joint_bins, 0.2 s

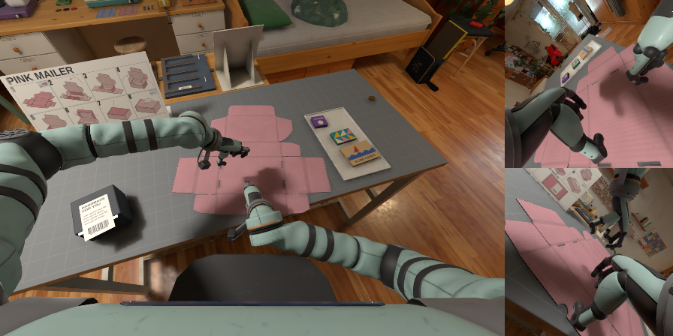R joints 21 19 -66 115 11 -100 96, 338 7 43, 20 3 -98, 96 17 21, 33, tips 13 8 93, 13 69 91, 5 36 63. L joints 62 45 -77 96 83 -44 11, 461 61 83, 0 0 -100, -43 90 0, 33, tips 13 -8 93, 13 -69 92, 5 -37 63. Torso joints 348. Base. Head 0 55. Camera 82 1 626, 54 0 -84, 0 -100 0

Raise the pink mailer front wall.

128 129 126 123 124 134 129 101 128 127 126 128 130 128 128 128 127 114 119 125 105 144 142 77 79 128 125 127 128 130 127 128 128 127 128 128 128 128 128 128
